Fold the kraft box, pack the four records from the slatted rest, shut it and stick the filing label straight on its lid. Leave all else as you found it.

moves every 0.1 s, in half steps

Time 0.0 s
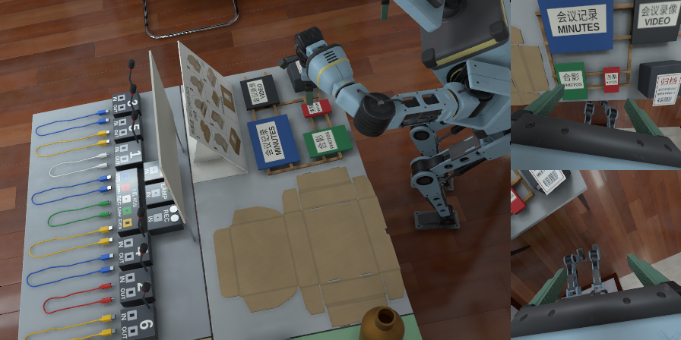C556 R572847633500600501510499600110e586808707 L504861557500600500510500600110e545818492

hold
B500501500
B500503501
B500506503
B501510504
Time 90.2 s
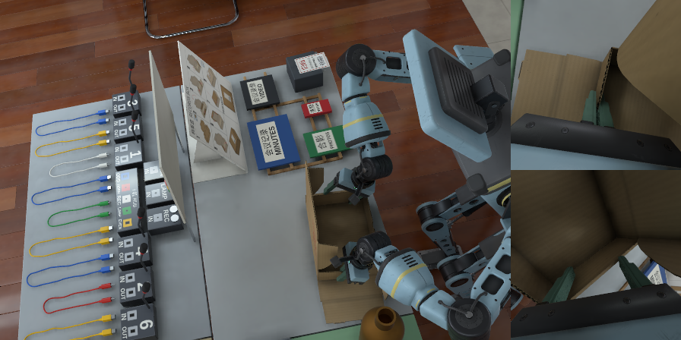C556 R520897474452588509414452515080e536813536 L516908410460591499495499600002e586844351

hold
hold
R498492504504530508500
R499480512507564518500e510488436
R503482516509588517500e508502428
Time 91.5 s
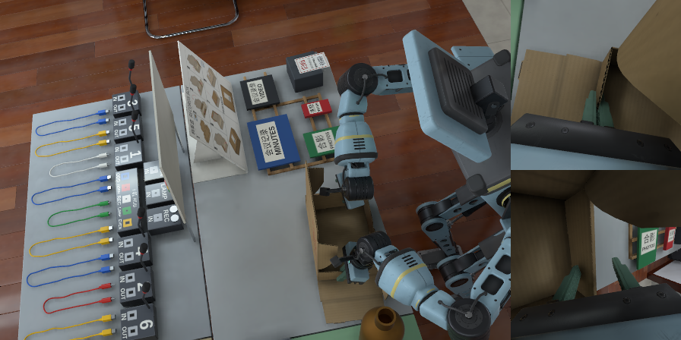C556 R524895479485586549473449582058e537819523 L516908410460591498495500600002e586844351

hold
R498514496472514492484
R499528490448526491478
R497540486443526509500
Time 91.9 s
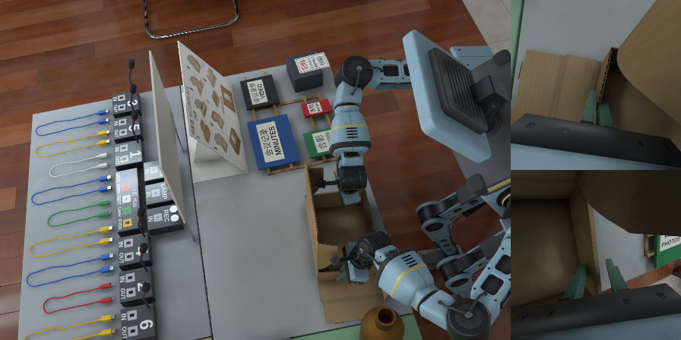C556 R524899477491596528483471594036e535821532 L516908410460591498495500600002e586844351

R497546478448522525496
R501542480469514520500
R501534490492506508483
R498524496
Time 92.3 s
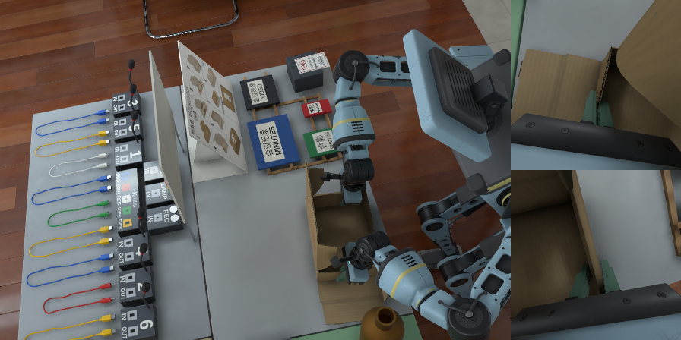C556 R525905475482598511494488599020e534824541 L516908410460591498494500600002e586844351

R496518496502500500490
R496518498502500500490e498504492
R496518498502500498492e500500492
R496518498504500498493e499504490
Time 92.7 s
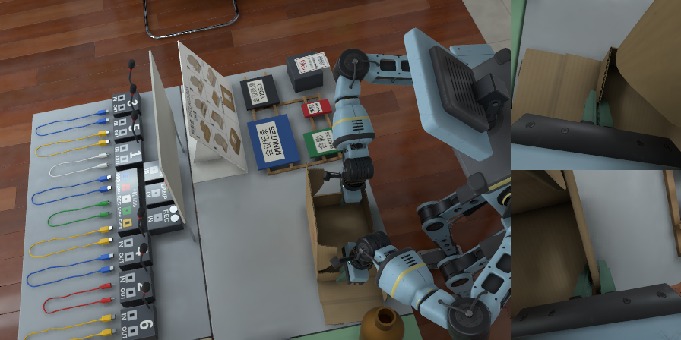C556 R525906476482598509493490599014e534824542 L516908410460591498494500600002e586843352

R496518498506500498493
R496516498506500498493
hold
hold
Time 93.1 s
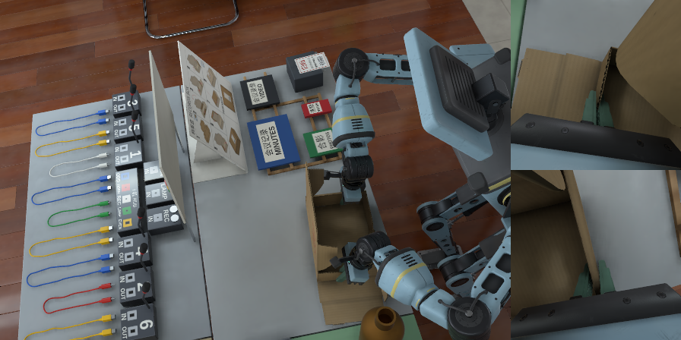C556 R525906476482598507493492599013e534824543 L516908410460591498494500600002e586843352

R496512508513500481510
R495506516518496465507
R495500516522494471500
R497494516521492491506
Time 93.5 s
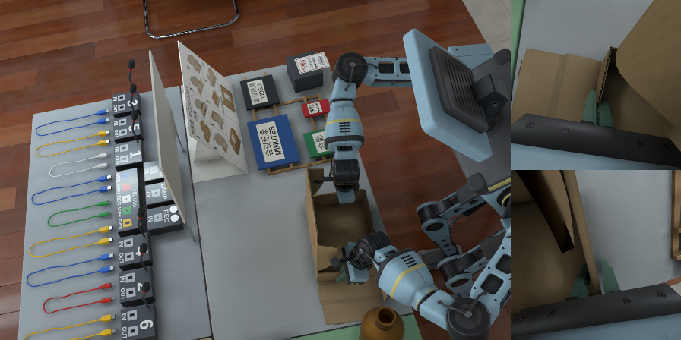C556 R524906477498599515488484598023e533827541 L516908410460591499494499600002e586843351

R499494518522492499500
R497492514522490501508
R495490514524488503500
R495488510524486505508
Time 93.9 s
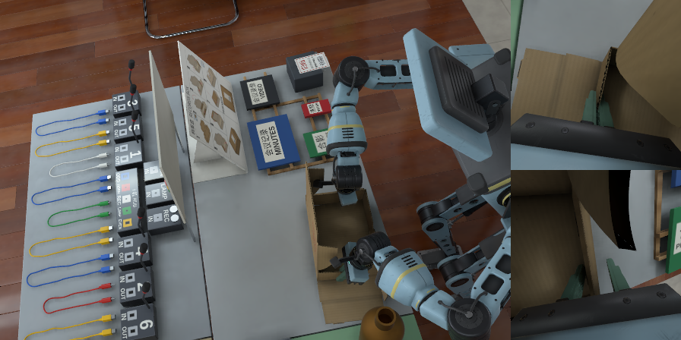C556 R524904480494595530481470593046e534825536 L516908410460591499495498600002e586843351

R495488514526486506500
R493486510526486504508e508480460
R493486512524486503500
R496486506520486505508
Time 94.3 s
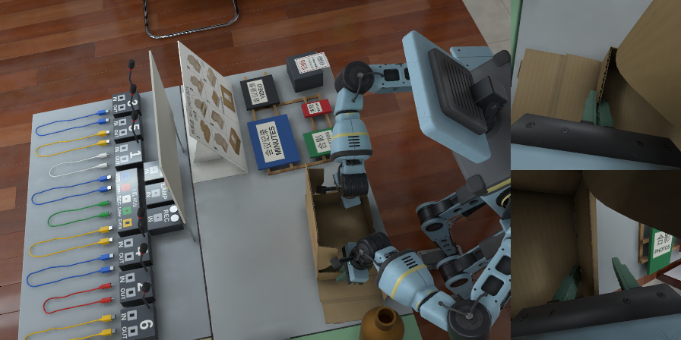C556 R523901481487589544473454585065e535822528 L516908410460591500495498600002e586844351

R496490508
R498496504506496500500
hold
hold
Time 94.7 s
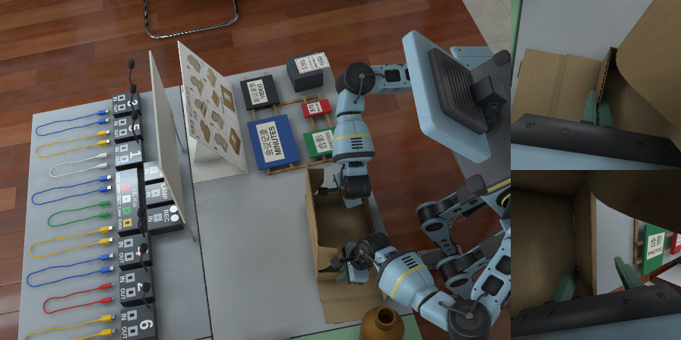C556 R523900481484587546471452583067e536821526 L516908410460591500495498600002e586844351

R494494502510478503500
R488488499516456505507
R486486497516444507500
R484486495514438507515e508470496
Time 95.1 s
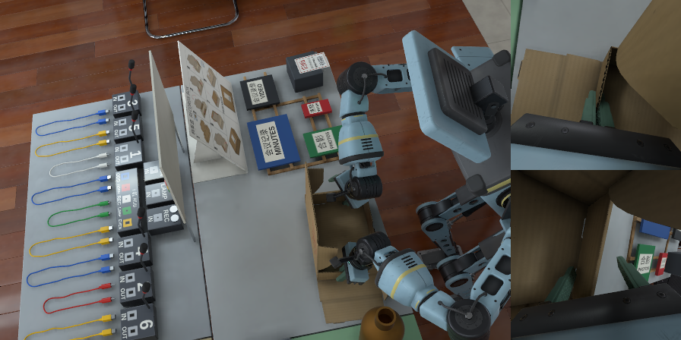C556 R521898481465582545450443565082e537818524 L516908410460592499495498600004e586844351

R485488491510434505500e508468506
R487492485504430500504e505472522
R489498483502432498500
R493500482502436498500
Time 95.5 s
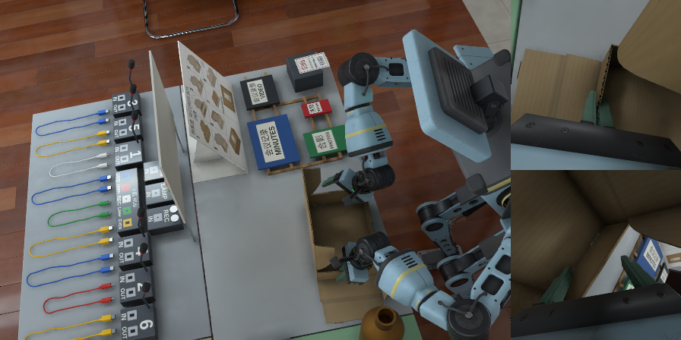C556 R519897477446581523426441532089e537812528 L516908411460592500495498600003e586844351

R493504484500442494500
R495508488499452488500
R494506494500472492500
R498504498502490496500
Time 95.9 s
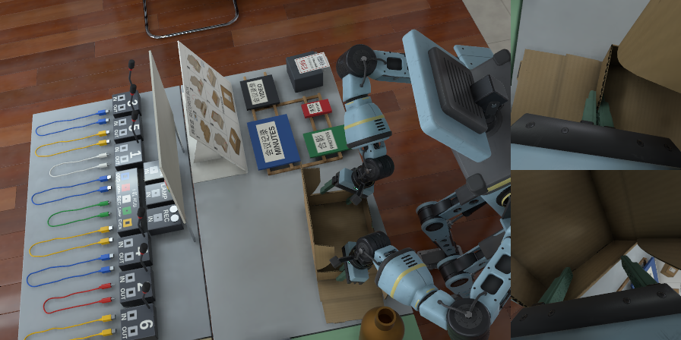C556 R518897474445583507417445510089e537812535 L516908411460592499494499600002e586844351

hold
hold
R498504504500500496500e502494502
R498506506500500494500
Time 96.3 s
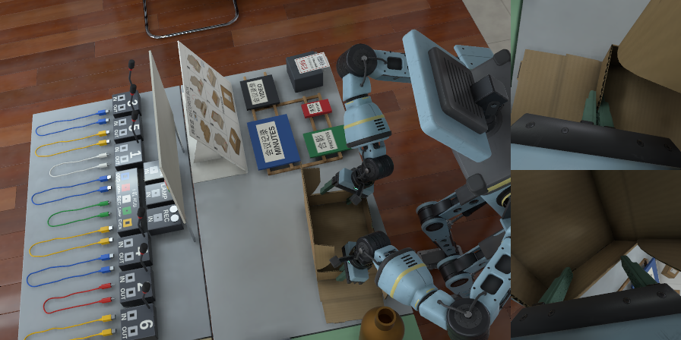C556 R518898474446584506417446510089e537811535 L516908411460592499494499600002e586844352

R496512506500500492500
R496518506501500490500
R496526506503500490500
R496534506503500490500
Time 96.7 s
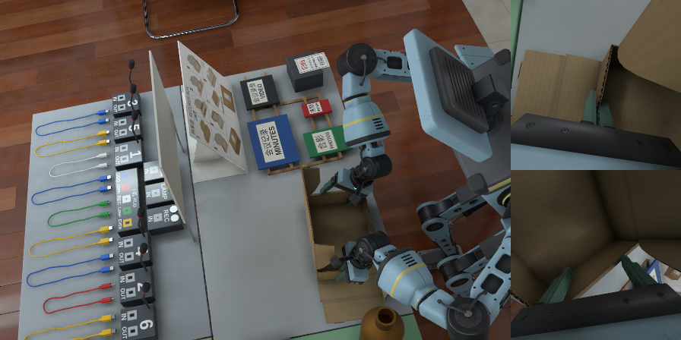C556 R518898474448585506415448510089e537812537 L516908411460592498494499600002e585844352

R496538506
R496542508503502488500
R496542508
hold
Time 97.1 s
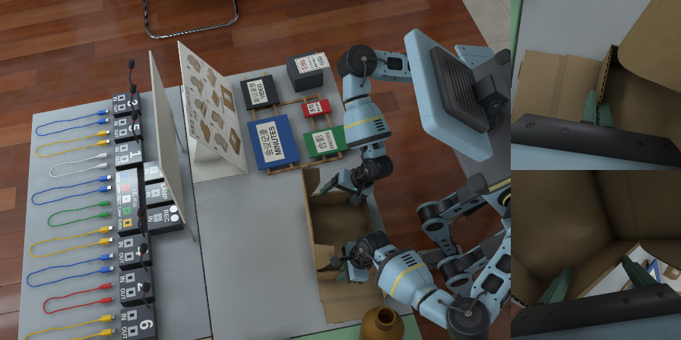C556 R518899474446584506416446510090e537813536 L516908411460592498494499600002e585844352

hold
hold
R496520502503502486500
R498500498502506492492
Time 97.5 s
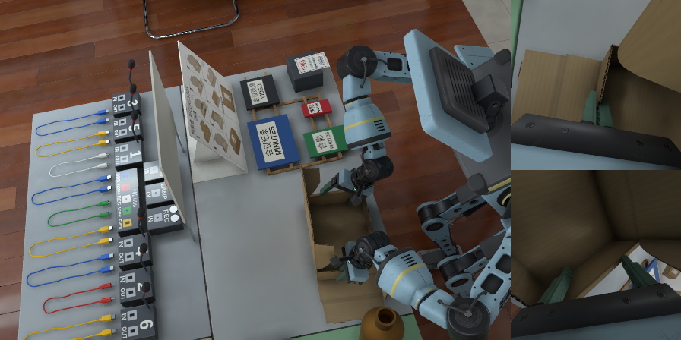C556 R518899474446584507417446510089e537813535 L516908411460592498494499600002e585844352

R504482504504536500500e506488472
R511470513504568508495e511484445 L502526492498500496514
R513476521504590508500 L502516496
R513492525500600502477 L502506500498500496518
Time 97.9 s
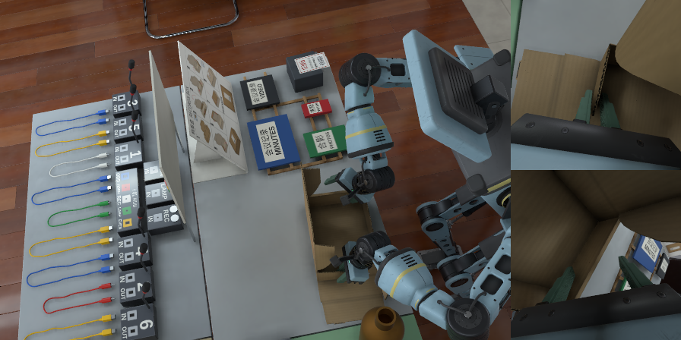C556 R520894478454581536436441550074e538811526 L516908411460592499495499600022e586844352

R515508517489600489500e493530486 L500500502
R519518509475594482465 L502492498
R518522499455578479500 L510468501
R513524491439558482465 L522448501500500500505
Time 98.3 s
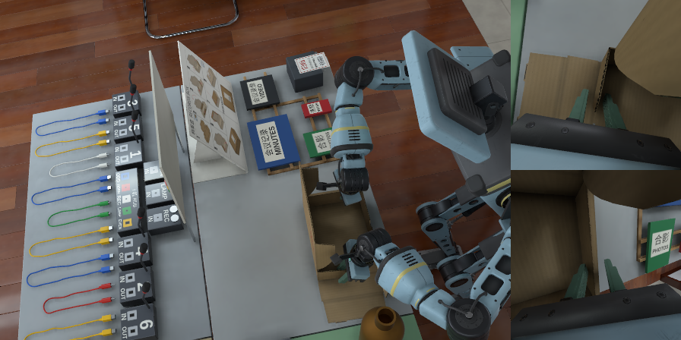C556 R524897479491594533477466591025e535819530 L518903411461592498495499600033e586842351

R505518484434536500500 L530432502
R501510482441520518482e502504594 L532428502
R503508486465508516500 L526438500e510466495
L520456499e508472496
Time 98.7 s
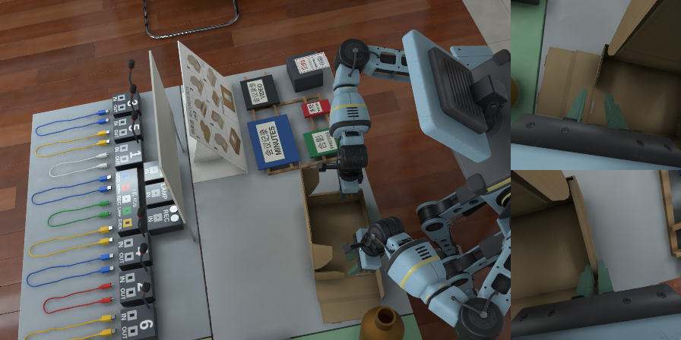C556 R524898476488599500492499600009e535821549 L524889411461592498495500600033e589836349

R500508496498498502500 L510478499
L502494498
hold
hold
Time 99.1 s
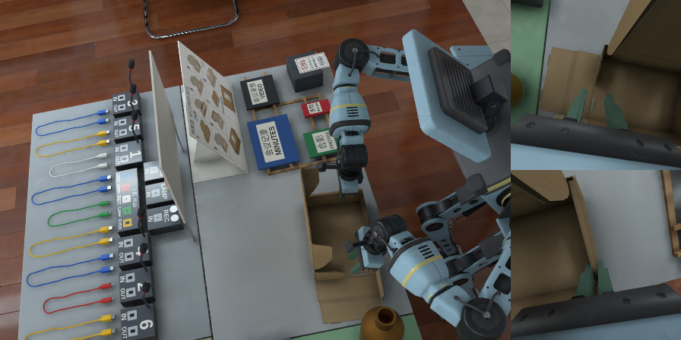C556 R524898476488599499492500600009e535821550 L525887411461592499495499600033e590834348

R497508522502496502500 L524498532505510490497
R493508550502494502500 L550492565511520483493
R490506572502492502500 L567486586513526477500
R487506579502490502500 L574486597516528473495
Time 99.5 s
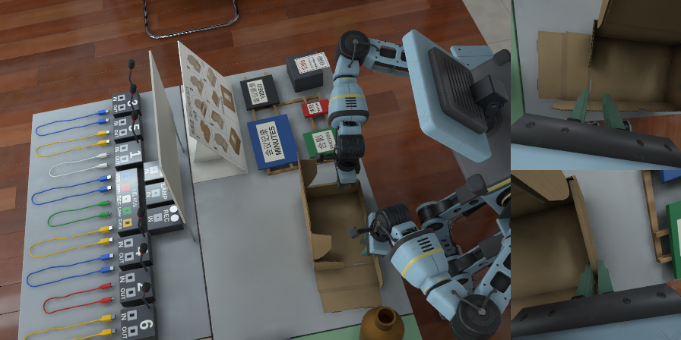C556 R523898487487599499489500599009e536821559 L536885426475596511509491599021e587833350

R487506581502490502500e523500576 L578488599518530473500e468496528
R487506579502490502500e526498570 L579492587520524473488e475496523
R490506568502492502500 L576508539524492473500
R493506550502494502500 L567526488524460473492
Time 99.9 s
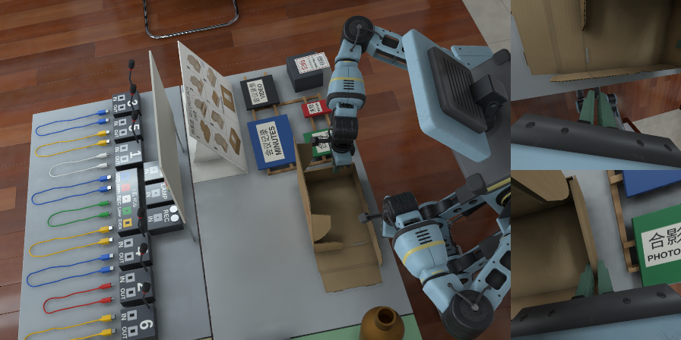C556 R520898502488599497485501599009e542821574 L553885439494596527509473596001e584834353

R496506526 L548530463519452479500
R497506510 L530524462515460487500
L513514477506478492500
hold
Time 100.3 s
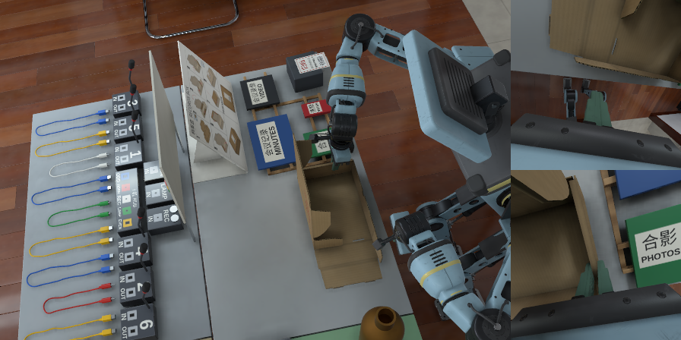C556 R520898504487599498484500599009e543822577 L559889432495594534484466592000e596839344

L498502500500498500500
hold
L500500500
L498504500
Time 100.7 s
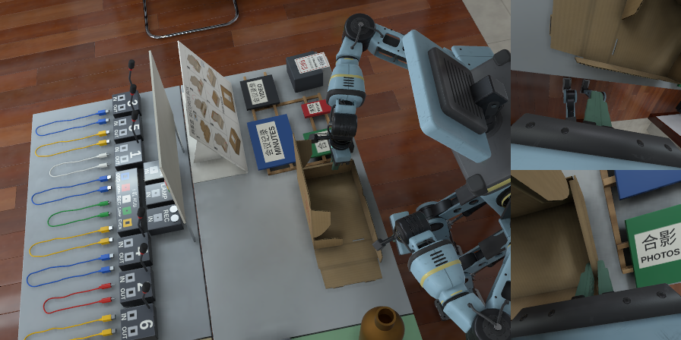C556 R520898504487599498484500599009e543822577 L559889432494594534483465592000e596839344

R500510502 L492526500
R500514502 L484552497
R498516502 L480568495
R498520502 L474570492500502500500e496526504
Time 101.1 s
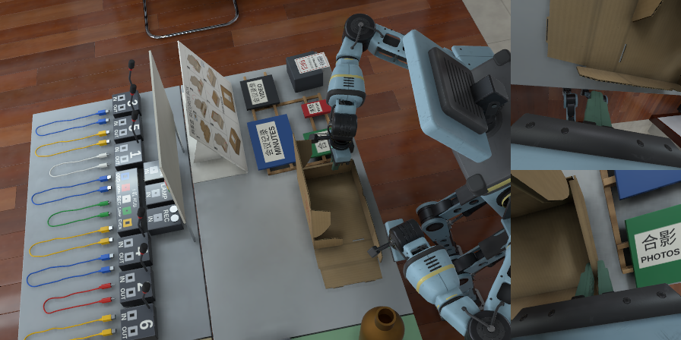C556 R520898504487599498484500599009e543822577 L556901431495594534483466592000e596844345

L463546486
L447518481
L437502486504500500500
L432498496508500500500
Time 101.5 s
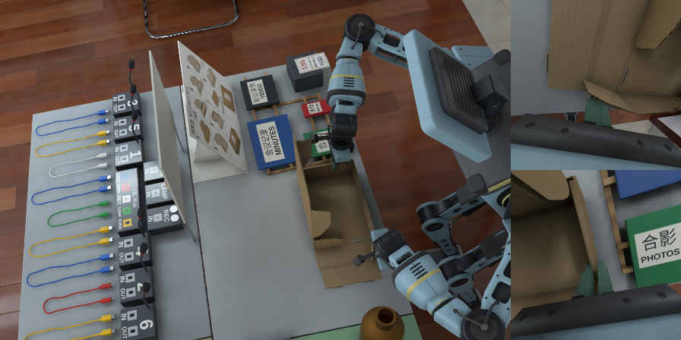C556 R520898504487599498484500599009e543822577 L544905428495593536484464592000e593846346

L429496516508498502500
L430498536508498502500
L443498555510500503500e452506539
L458500566510500503500e456506539
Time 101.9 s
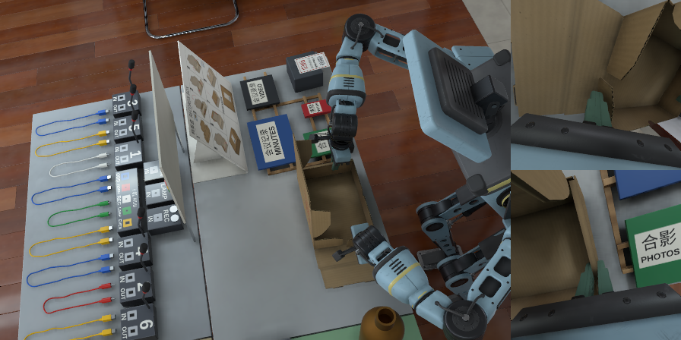C556 R520898504487599498484500599009e543822577 L531904437493590542484457589000e585848353

L480500569510500503500e464508536
L496500568508500502500
L514502563
L525502556502500500500
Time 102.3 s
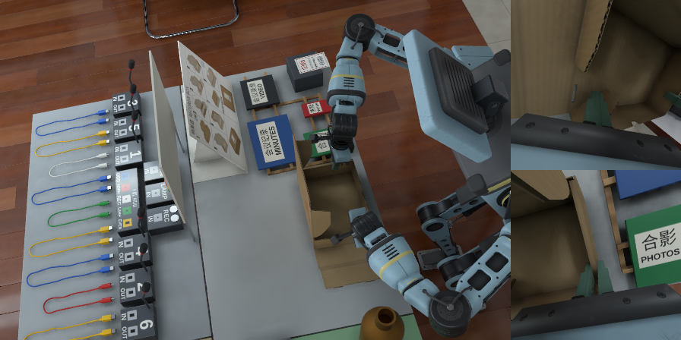C556 R520898504487599498484500599009e543822577 L532904451493589546485453587000e578850360

L530504540
L528504528
L521502515
L513502509
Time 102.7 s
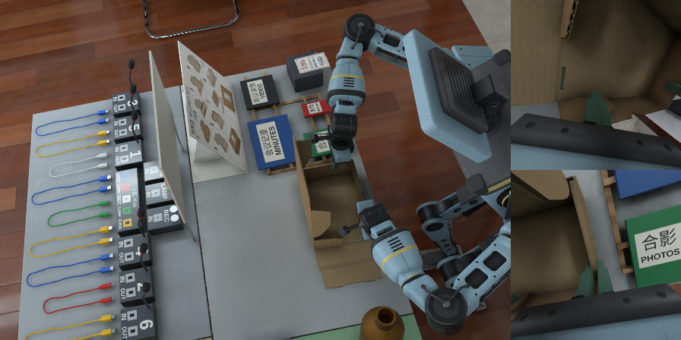C556 R520898504487599498484500599009e543822577 L538904457492588546485453587000e576851362

L506502504
hold
hold
L497470484
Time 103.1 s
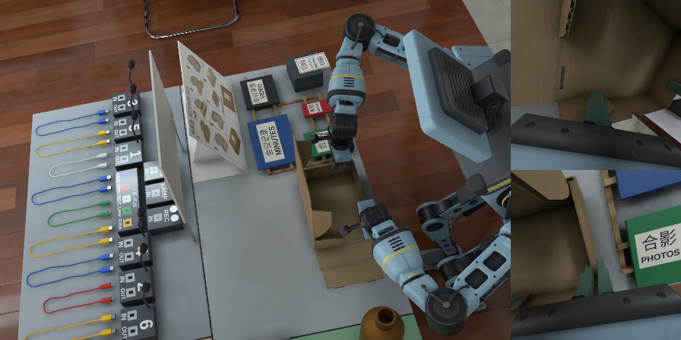C556 R520898504487599498483500599009e543822577 L538904457493588546485453587000e576851362

L494440464498500500500e516462475
L486432439490498501500e520448471
L481440423478498503500e520444475
R500520504 L475458408462498506500e511444487
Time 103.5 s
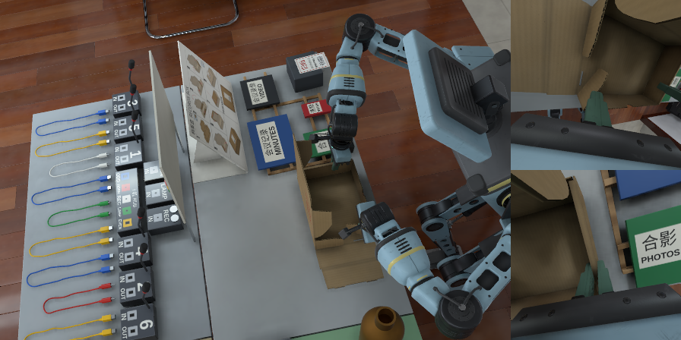C556 R520898504487599498483500599009e543822577 L535890442490593536485463592000e580841356

L474478398449496507500e504448496
L476492394449496507500e506458496
L480502393453496507500e513468491
L492524393468496504500e530494474
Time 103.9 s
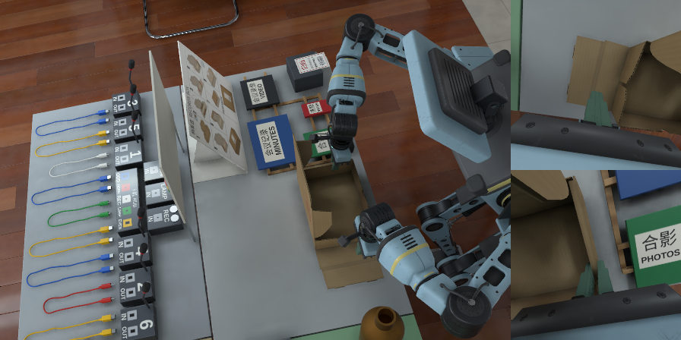C556 R520898504487599497483500599009e543822577 L531889419484599502483495599000e582832355

L504540402484498501500e547512459
L509544422e544518465
L507536444
L504522470
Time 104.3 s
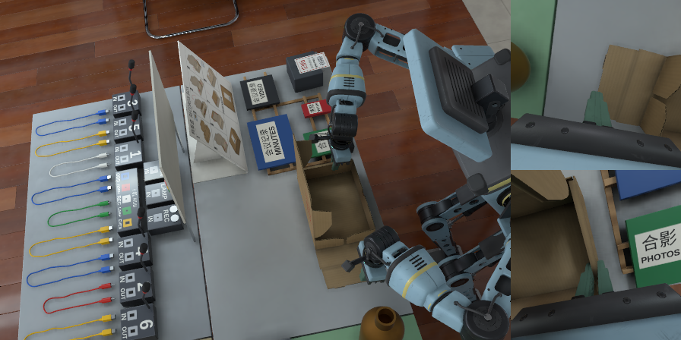C556 R520898504487599497483500599009e543821577 L533897404484599498483499599000e592835347

hold
hold
hold
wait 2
L496500502
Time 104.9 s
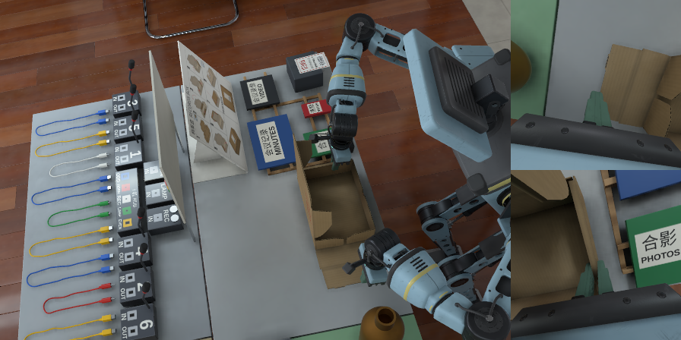C556 R520898504487599497483500599009e543822577 L533897403484599498483500599000e592835346

hold
hold
hold
L500524500
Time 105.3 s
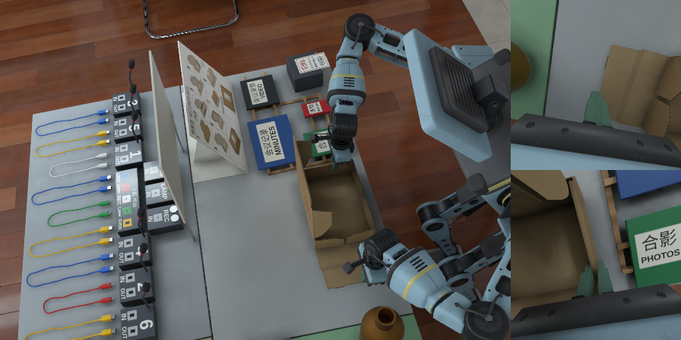C556 R520898504487599497483500599009e543822577 L533897404484599498483499599000e592835347

L504546500
L504548500
L502540502
L502530500
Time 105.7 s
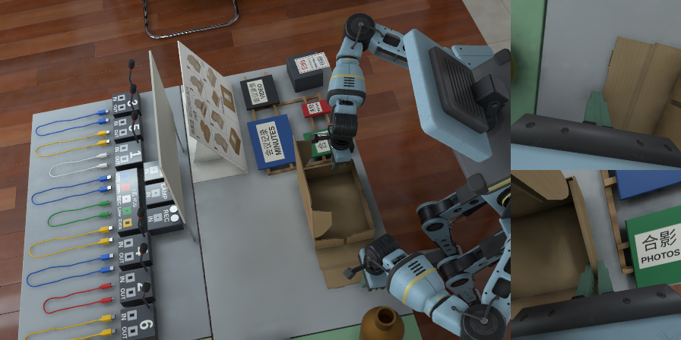C556 R520898504487599497483500599009e543822577 L534907404484599498483500599000e592840347

L500520500
L498514500
L498510502
L498506502
hold
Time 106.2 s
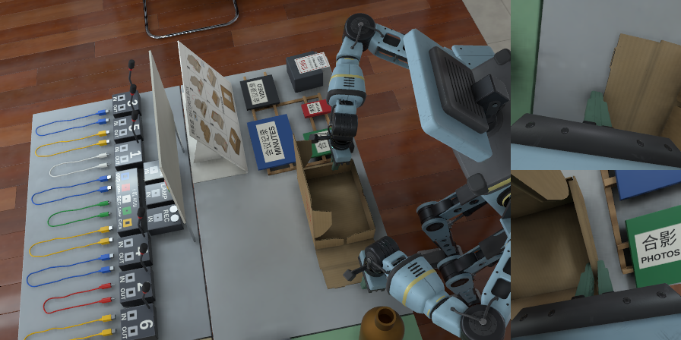C556 R520898504487599497483500599009e543822577 L534909404484599497483500599000e592841347

hold
L498504504
L497504510
L495504518
L495504524e483498511
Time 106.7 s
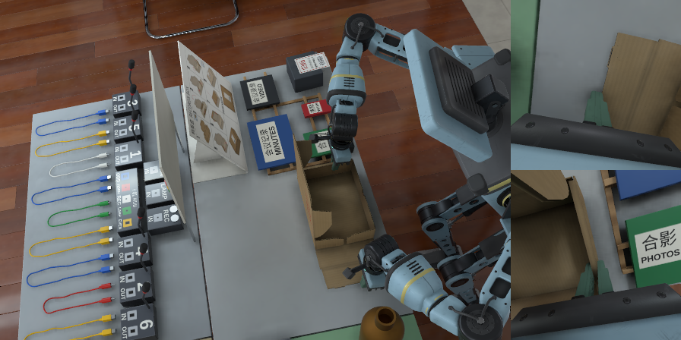C556 R520898504487599498483500599009e543822577 L534909405484599496482501598000e591841347

L495504520e488494507
hold
hold
hold
hold
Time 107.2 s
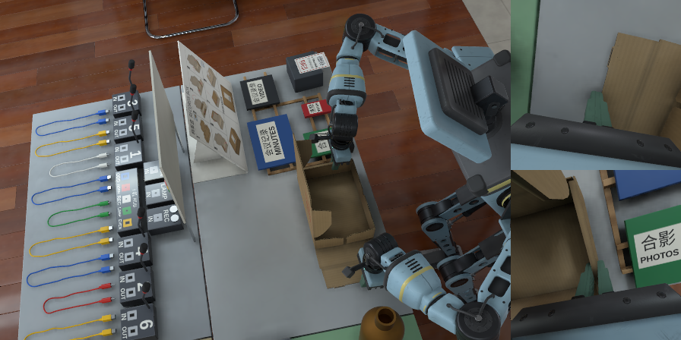C556 R520898504487599498484500599009e543822577 L534909405484599495482502598000e590840348

L497502514
L497498512
L497490512
L497480514506502502500
L495472518512504503500
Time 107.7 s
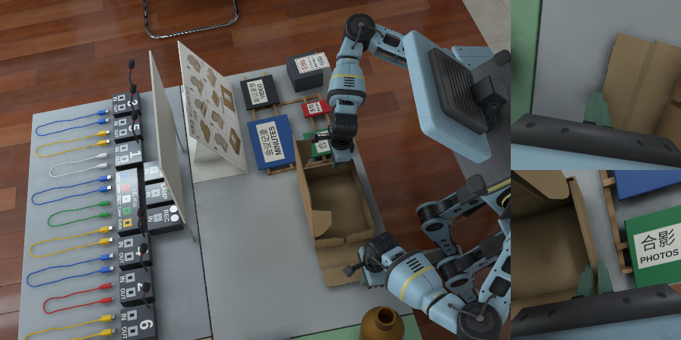C556 R520898504487599498484500599009e543822577 L534907406484599497483500599000e590839348

L495468522522504503500
L494466528532506506500
L494468534538508506500
L492474540540508506500
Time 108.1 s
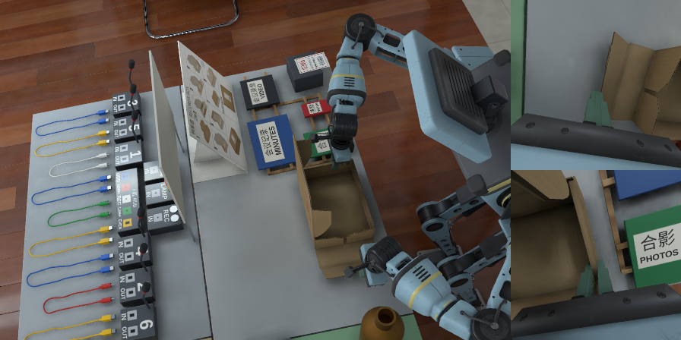C556 R520898504487599498484500599009e543822577 L533899410480596519487478597000e596839344

L491484542538506506500
L492502540532504506500
L492520538522504503500
L494536532
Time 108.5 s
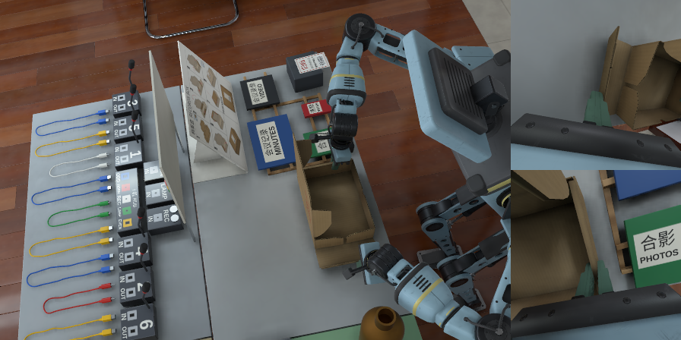C556 R520898504487599498484500599009e543822577 L531900417478590537491460591000e599843342

L494542526e483512511
L497538520496500500500
L497526516494498498500
L497512514496500498500
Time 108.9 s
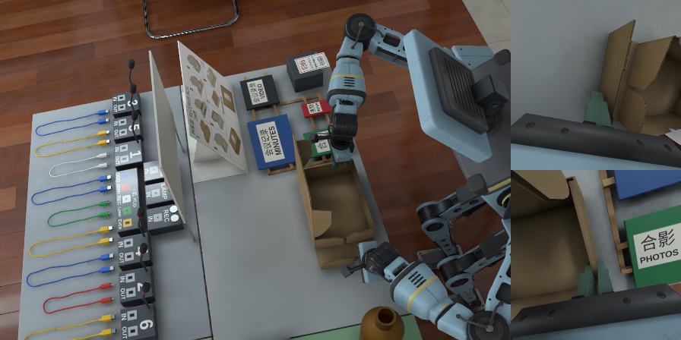C556 R520898504487599498484500599009e543822577 L531905420478591535490463592000e596845344

L497500512498502498510
L499484514504502500508
L499470516510502501524
L501466516512502501500
